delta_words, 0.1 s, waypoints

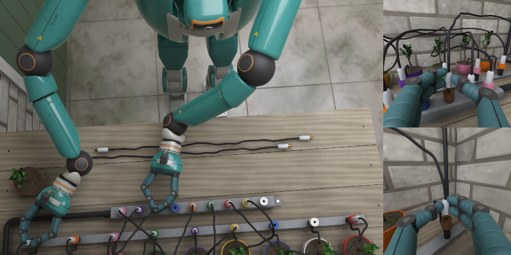R -426 1130 8, -51 1 -86, -86 -2 51, 5, tips 0 -14 144, 12 8 146, -12 9 146. L -91 1142 97, -20 1 -98, -98 10 20, 5, tips 0 14 144, 12 -7 146, -12 -8 146. Base. Camera 1221, 0 96 27, 100 0 0

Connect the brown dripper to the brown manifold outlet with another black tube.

R down 15 near 1 tipnear 1 close 5t500522489i500481490m500481491 L left 1 down 17 tipaway 0 close 5t500477488i500519490m500519490 B500500500
